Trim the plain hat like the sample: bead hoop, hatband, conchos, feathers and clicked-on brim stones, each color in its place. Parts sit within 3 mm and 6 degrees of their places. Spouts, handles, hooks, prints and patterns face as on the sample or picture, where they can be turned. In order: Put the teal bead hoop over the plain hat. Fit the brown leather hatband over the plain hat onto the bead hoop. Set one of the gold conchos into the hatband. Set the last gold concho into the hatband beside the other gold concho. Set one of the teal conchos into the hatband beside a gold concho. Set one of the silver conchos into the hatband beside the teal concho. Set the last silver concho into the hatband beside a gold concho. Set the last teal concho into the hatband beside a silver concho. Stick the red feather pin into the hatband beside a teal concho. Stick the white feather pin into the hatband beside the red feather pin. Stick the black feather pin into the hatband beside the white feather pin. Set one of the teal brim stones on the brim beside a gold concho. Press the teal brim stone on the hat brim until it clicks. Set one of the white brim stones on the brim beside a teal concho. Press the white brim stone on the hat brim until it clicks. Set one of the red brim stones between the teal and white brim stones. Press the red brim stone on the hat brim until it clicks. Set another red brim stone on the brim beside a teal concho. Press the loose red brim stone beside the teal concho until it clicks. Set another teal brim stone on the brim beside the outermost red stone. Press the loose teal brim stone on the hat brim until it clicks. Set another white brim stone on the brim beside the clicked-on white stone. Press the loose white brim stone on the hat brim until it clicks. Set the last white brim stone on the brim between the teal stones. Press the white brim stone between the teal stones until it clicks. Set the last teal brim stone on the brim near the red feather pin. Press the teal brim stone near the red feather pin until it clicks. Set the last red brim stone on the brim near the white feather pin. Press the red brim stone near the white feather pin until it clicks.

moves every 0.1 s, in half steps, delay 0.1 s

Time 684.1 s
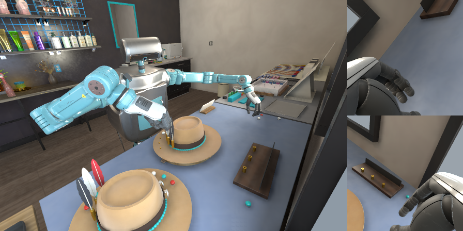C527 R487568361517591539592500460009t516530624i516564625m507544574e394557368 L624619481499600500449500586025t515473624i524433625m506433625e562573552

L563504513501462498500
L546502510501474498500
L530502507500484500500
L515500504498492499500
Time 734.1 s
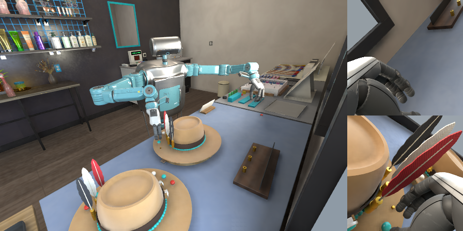C527 R474612417500600500512500401025t515527624i524567625m506567625e398565452 L633604498487599495460500592025t515473624i524434626m506433625e604568589

L560570490508492483500
L549556492505494486500
L535538494504496491500
L524524495503498492500
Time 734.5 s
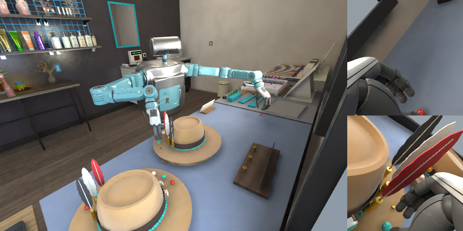C527 R474612417500600500512500401025t515527624i524567625m506567625e398565452 L646618496498600499456500590025t515473624i524434626m506433625e603572582

L512514497
hold
L500500500
hold
hold
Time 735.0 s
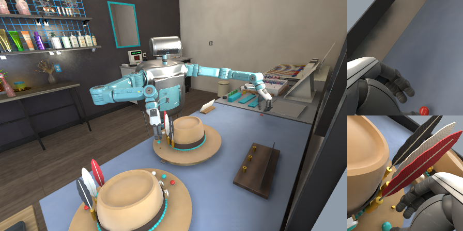C527 R474612417500600500512500401025t515527624i524567625m506567625e398565452 L648620496500600500456500590025t515473624i524434626m506433625e603573580

hold
hold
R500500497
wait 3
L500512500
